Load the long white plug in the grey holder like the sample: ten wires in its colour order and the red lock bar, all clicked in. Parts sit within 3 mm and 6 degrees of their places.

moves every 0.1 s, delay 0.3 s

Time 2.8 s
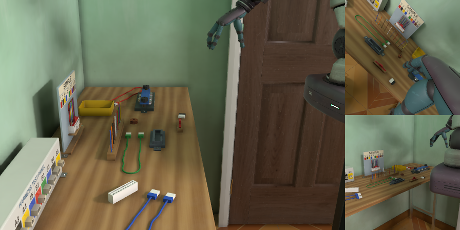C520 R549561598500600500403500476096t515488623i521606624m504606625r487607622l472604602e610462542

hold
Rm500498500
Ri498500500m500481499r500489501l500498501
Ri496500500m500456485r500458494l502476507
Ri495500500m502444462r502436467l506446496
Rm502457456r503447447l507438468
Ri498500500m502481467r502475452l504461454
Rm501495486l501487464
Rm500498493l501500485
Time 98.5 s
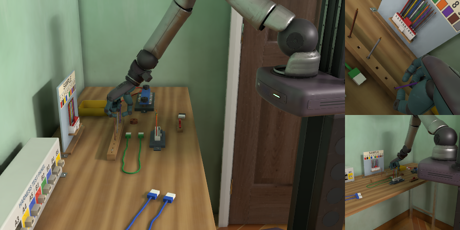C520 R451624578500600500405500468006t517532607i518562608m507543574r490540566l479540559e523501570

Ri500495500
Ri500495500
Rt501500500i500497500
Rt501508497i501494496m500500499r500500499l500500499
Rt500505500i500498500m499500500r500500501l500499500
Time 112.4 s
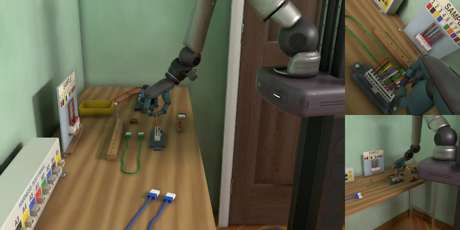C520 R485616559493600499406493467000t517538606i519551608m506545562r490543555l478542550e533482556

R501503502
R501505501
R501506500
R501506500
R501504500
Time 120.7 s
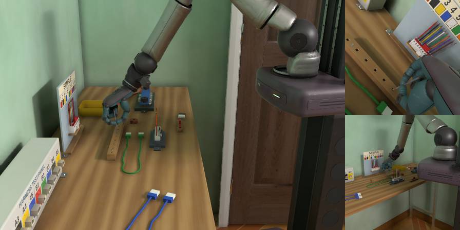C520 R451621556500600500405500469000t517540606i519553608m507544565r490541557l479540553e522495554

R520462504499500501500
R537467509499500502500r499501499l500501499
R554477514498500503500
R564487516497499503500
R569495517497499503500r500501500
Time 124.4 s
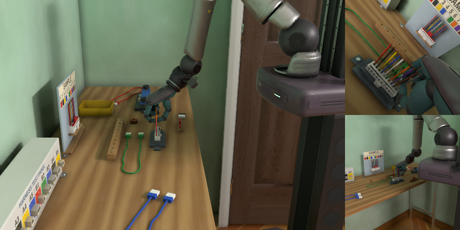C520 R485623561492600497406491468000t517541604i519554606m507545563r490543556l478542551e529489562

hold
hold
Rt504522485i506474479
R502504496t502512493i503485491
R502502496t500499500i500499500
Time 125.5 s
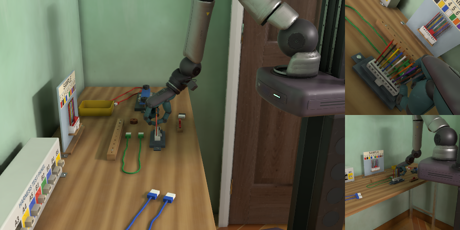C520 R486625561493600497406492468000t517538604i518558608m507544563r490542556l478541551e528490562

R503452505499506500500t500500501m500500505l501499504
R508454507497518499500r500499505l501499504
R513465511494529498500m499500503r500500502
R516478513492537498500r500500502
R518490515491541498500t499494500i499506500l500500501
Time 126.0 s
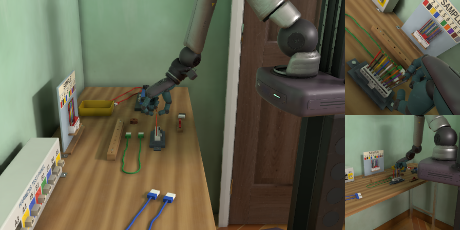C520 R485612563493600497405492471007t517531606i518563608m507543572r490541563l479539557e539478559

R519497515491544499500e500494472
R520502516491544500500e490500461
R520504516491544501500t500498500e483507452
R519508516492543502500e477514446
R519511515492542503500e470525432
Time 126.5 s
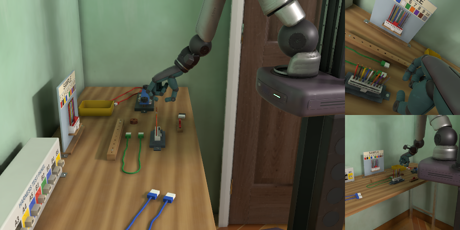C520 R492605568492599489403494524014t517526606i517568608m506543574r490541566l479539559e543473550

R519514515493541504500e463543411
R519518515494542505500e461565391
R518519514495542507500e469583384
R517521514496542508500e481591392
R516522514497541508500e493588411
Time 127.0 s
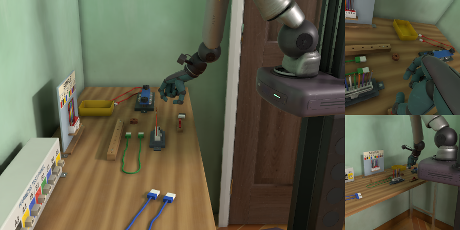C520 R499610574481597485433499575016t517525606i517569608m506543574r490541566l478539559e531484522

R515525513498536508500e499580434
R512527511499529506500e502568453
R508527507500519504500e502555470
R505523504e502542480
R503515502
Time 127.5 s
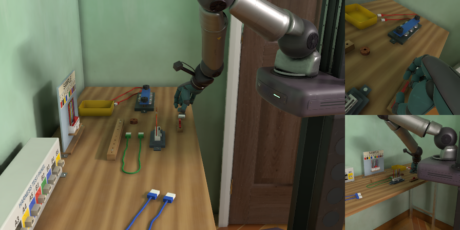C520 R505619579465594494483500598016t517525606i517569608m506543574r490541566l478539559e526517488

hold
R501503501
hold
hold
hold
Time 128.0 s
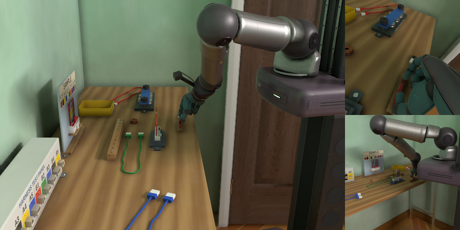C520 R507626581463593499495500600016t517525606i517569608m506543574r490541566l478539559e526528483

hold
hold
R500500502
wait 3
R500504502
R501508502
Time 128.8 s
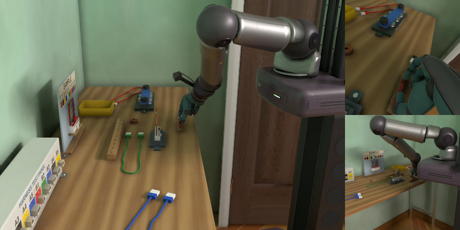C520 R506627581463593498495500600016t517525606i517569608m506543574r490541566l478539559e526528484

R501510502499500500500e498515498
R501510502
hold
R501504501
hold
Rt501505500i501495500
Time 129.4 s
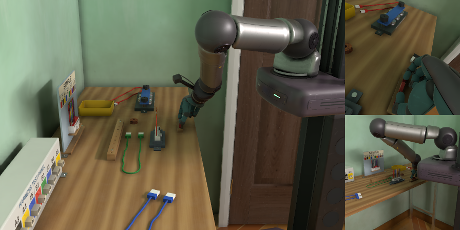C520 R506630582463593498495500600016t517525606i517569608m506543574r490541566l478539559e525533483

hold
Rt500504500i500495500
Rt499498500i500495500
Ri500495500
Ri501497500
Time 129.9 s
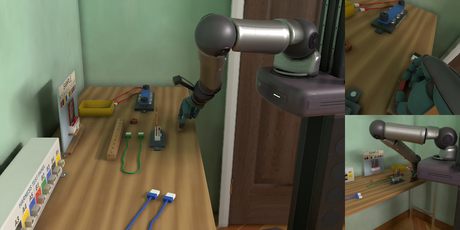C520 R506630582463593498495500600010t518529606i518565608m506543574r490541566l478539559e525534483

Rt500502499i500499499m500501500
Rt501506498i501497498m501500497r500500497l501501498
Rt501508497i501495496
Rt501506498m500500497r500500497l501501497
Rt501507498i501492497m500500497r500500497l501500497
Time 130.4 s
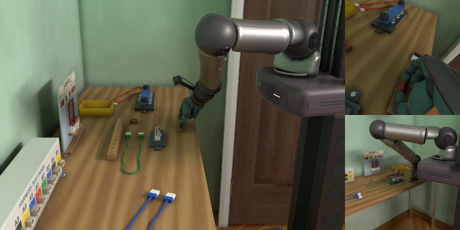C520 R506630582463593498495500600010t517527606i518562608m506543574r490541566l478539559e525534483

Rm500500497
Rm500500497r500500497l500500498
Rm500500497r500500497l500500498
hold
R500495501m500500497r500501497l500501498e502499499
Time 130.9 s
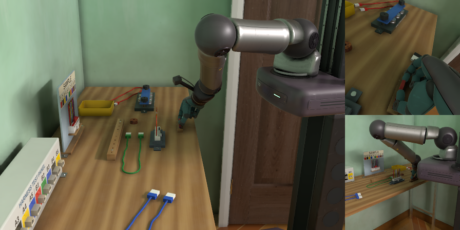C520 R507630582463593498495500600008t518530607i518562608m506543568r490541561l479539555e525534483

R500488501e505494494
R499476498e511485490
R498465494500500501500m500501498r500501498l500501499e517474487
R492466481e528471478
R485478464500500502500e539476469
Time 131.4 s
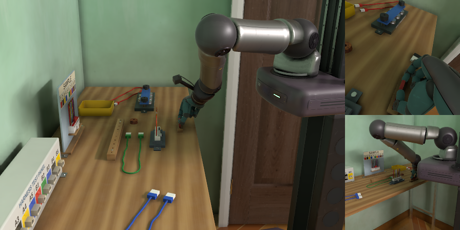C520 R506628582463593498495500600008t518530607i518562609m506543565r490541557l479540552e527532482

R478490450500500503500e547482463
R473498441500500503500e545477471
R472502442500500503500e536473482
R472503449500500503500e524472493
R475505462e512480500
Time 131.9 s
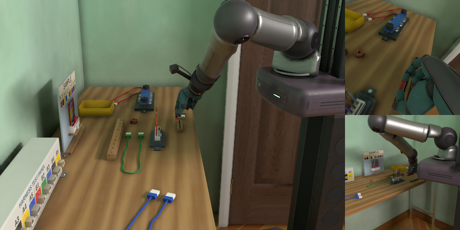C520 R501619570461592498495500600009t518530607i518562609m506544563r490542556l478541552e541522471

R479507478e501490503
R485507490e495497505
Re495500503
hold
hold
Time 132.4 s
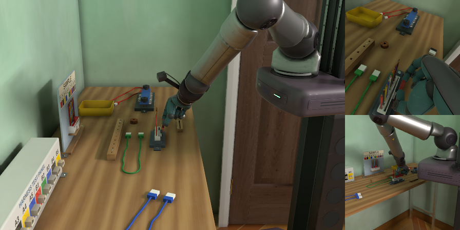C520 R491621553458591498495500600009t518530607i518562609m506544563r490542556l478541552e546515470

R500500501
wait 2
R500500501500498500500
R499501501500497500500
R500503501500497500500
R500504501
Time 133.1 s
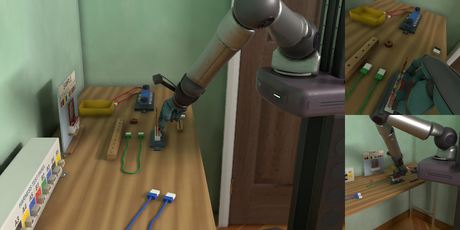C520 R489622552458591498495500600009t518530607i518562609m506544563r490542556l478541552e546515470

R500506501
R500506501
R500507501
hold
R501503501
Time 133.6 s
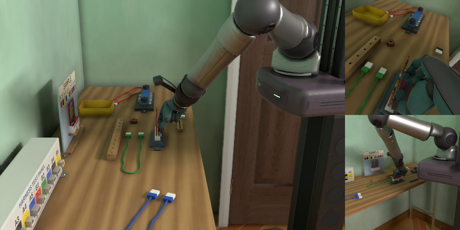C520 R489623552458591497492500600009t518530607i518562609m506544563r490542556l478541552e546520468

hold
hold
hold
Rt499505498i501494497r500501500l500500499
Rt500502499i501498499l500500499
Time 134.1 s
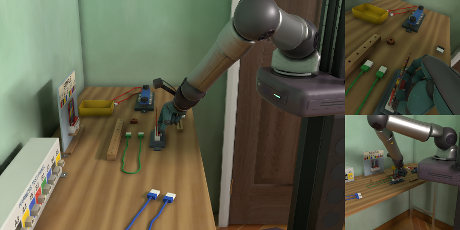C520 R489625552458591497492500600009t518530607i518562609m506544563r490542556l478541552e546521468

Rt500499500i500501500r500499500l500500501
Rt500496500i500503500r500499500l500500501
Rt500494501i499505499
Rt499494500i499506499m500499505r500499504l501499503
Rt499498499i499504499m500499507l500499503
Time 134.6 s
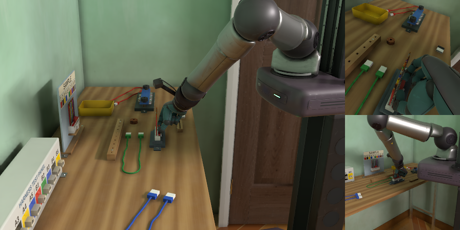C520 R489625552458591497492500600011t518528607i518564609m506544563r490542556l478541552e546521468

Rt499501499i500501500m500499507r500499507l500500504
Rm500500506l500500503
Rm500500504r500500504l500500503
Rr500500503l501499503
R500499501m500500502l501499503
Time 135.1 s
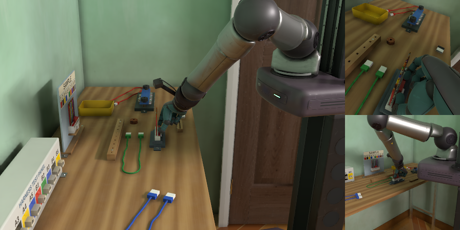C520 R489625552458591497492500600016t517525606i517569608m506543571r491540563l478541556e546521468

Rl501499502
R503499501
R506498501
R514495499500500499500
R520491494502501498500
R526487483506503494500
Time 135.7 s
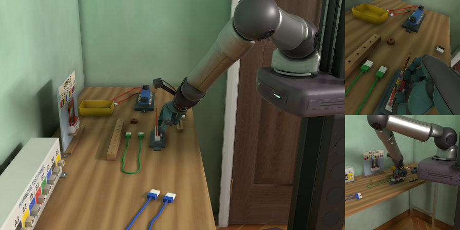C520 R489625552458591497492500600015t517525606i517569608m506543574r491540566l479539560e546521467

R529485472509505490500
R529484465511506487500e512433528
R527485465511506487500e509445528
R522488470510505489500e507463521
R517491478507504491500e505477514
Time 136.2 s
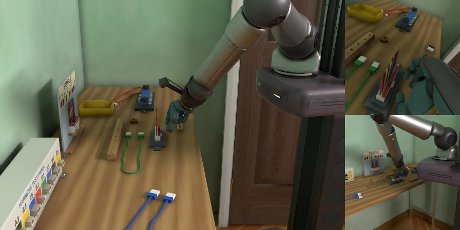C520 R498621546465594504495494600015t517525606i517569608m506543574r491540566l479539560e552505471

R511494487e502488508
R506497494502501497500e501494504
hold
hold
hold
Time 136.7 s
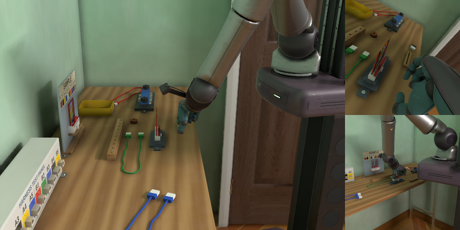C520 R506617537478596517500483599015t517525606i517569608m506543574r491540566l479539560e554495477

hold
Rt504502501i500503502m500500501
Rt525514503i499521508m499499515r499499505l500500501
Rt544533496i501548505m497529545r498509535l499500516
Rt545550482i503560494m497581544r493551554l492521540
Rt525559469i507553481m499603516r493595533l482562538
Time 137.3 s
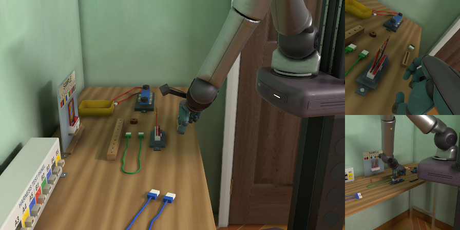C520 R506617536478596517499482598015t523528608i517574611m506542578r490540567l479539560e554495477

Rt495552469i509529484m501580488r494596498l481577514
Rt489532478i507512490l486563487
Rt491512491i504502499m500508494l495528484
Rt497497505i502492507m500477513r500495504l499508493
Rt493488515i503485513m500420512r503446522l502484511
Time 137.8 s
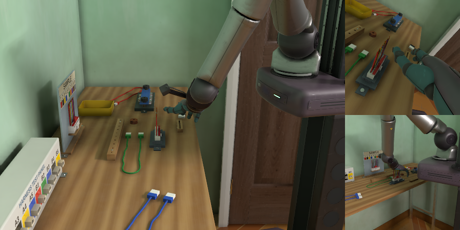C520 R506617537478596517499482598028t561601576i525642599m504646609r483639603l460612595e554495477

Rt485482519i502475519m501396473r506403499l512439512
Rt477480516i502480513m501420445r507408457l519419480
Rt482487507i501487508m501467448r509446442l515438456
Rt489493501i500490505r503488458l509476455
Rt496498500m500500493r499500484l503499479
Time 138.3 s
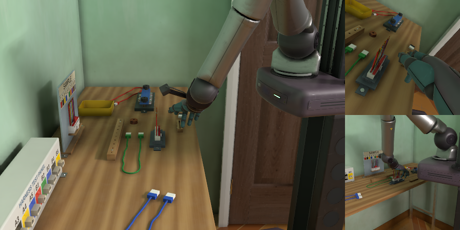C520 R506617536478596517499482598000t540583594i529617618m505540581r491541587l471545589e554495477

Rt499498500m500501495l501501493
R497500501m500501495r500500497
R489502500m500501497e488500508
R479505498r500500499e480502512
R470508497t499500500
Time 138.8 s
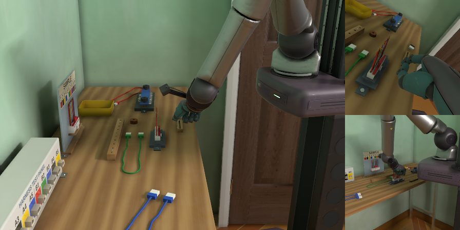C520 R505617536478596517499482598000t534579594i529610622m505540564r490537559l478538555e554495477

R468510497t499500500
R474513498
R483513500
R492512500
R497511501
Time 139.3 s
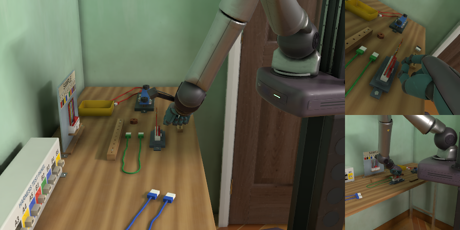C520 R495621535478596517499482598000t533578595i529610622m505540564r490538559l478538554e545498481

R500512501
R500513501
R500516500i499499500
R500518501
R500520502e494518494
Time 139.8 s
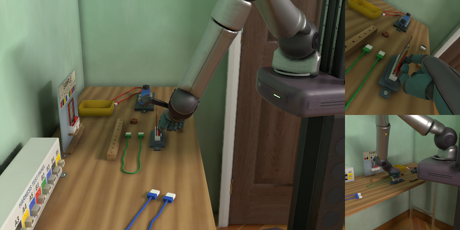C520 R493625535478596519500481598000t533578594i530614620m505540564r490538559l478538554e543502480

R500519502i496489505e494513497
Ri495485508
Ri494481509
Ri493479510
Ri492474512
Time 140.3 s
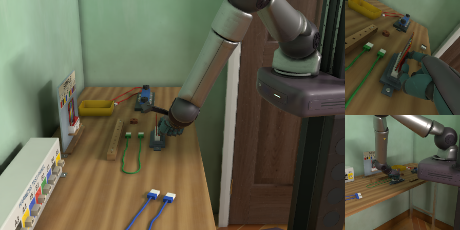C520 R493628535477595522500477597000t533578594i533626613m505540564r490538559l478538554e542508476

hold
R501509501i492473512
R501504501i491470512
R500498501i491471512
R500494501i490467511
R501491500i492468509
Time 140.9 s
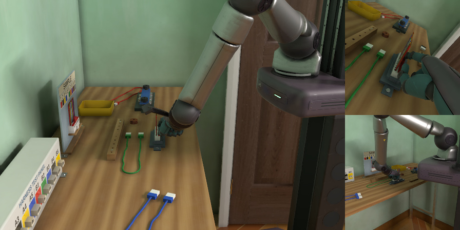C520 R493627535476594523500476597000t533578594i533623615m505540564r490538559l478538554e543509475

R501489498
R502487498i495474506
R506481498i497479504
R511474500i498487502e515471510
R519465502i502506499
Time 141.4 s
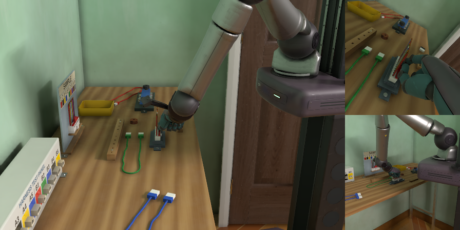C520 R493622535478596519500480598000t533578594i524596625m505540564r490538559l478538554e543502480

R526461502i505520496
R525465502i506520496
R521473502i504512497
R513484501i502506498
R507492501
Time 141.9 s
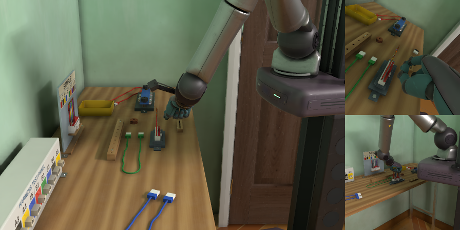C520 R500610535478596517499482598000t533578595i527604623m505540564r490538559l478538554e552488484

hold
hold
hold
hold
hold
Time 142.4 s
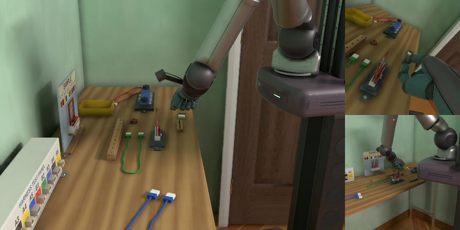C520 R503606535478596517499482598000t533578595i529610621m505540564r490538559l478538554e556484486

hold
hold
hold
hold
hold
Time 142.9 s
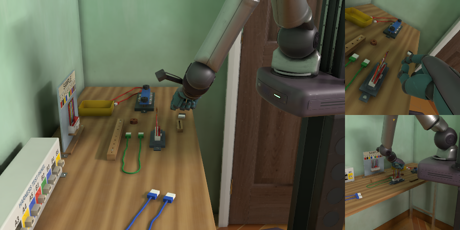C520 R503606535478596517499482598000t533578595i529610621m505540564r490538559l478538554e556484486

hold
hold
hold
hold
hold
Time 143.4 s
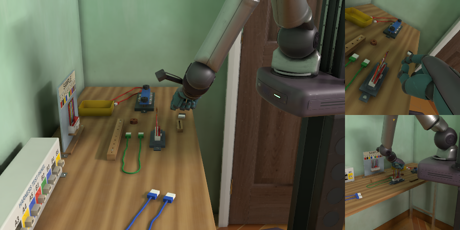C520 R503606535478596517499482598000t533578595i529610621m505540564r490538559l478538554e556484486

done
